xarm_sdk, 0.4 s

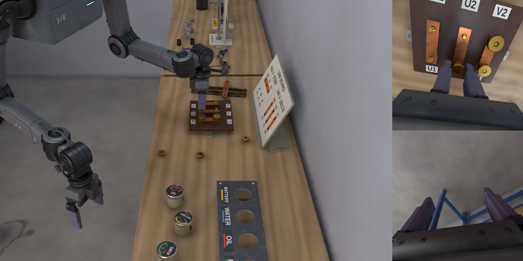R 250 -290 833, 0 0 -100, 0 100 0, 94. L 334 333 873, 0 0 -100, 43 -90 0, 26. Base. Camera 927 -953 1775, -35 73 -59, 90 43 -1
right.set_servo_cartesian([249.8, -289.8, 833.2, 180.0, 0.0, -180.0])
right.set_gripper_position(850)
left.set_servo_cartesian([334.0, 333.5, 872.7, -180.0, 0.0, 25.5])
left.set_gripper_position(239)
base.move(0.0, 0.0, 0.0)

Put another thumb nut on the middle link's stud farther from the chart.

right.set_servo_cartesian([249.8, -290.0, 833.3, 180.0, 0.0, -180.0])
left.set_servo_cartesian([334.1, 333.2, 863.1, -180.0, 0.0, 25.5])
left.set_gripper_position(0)
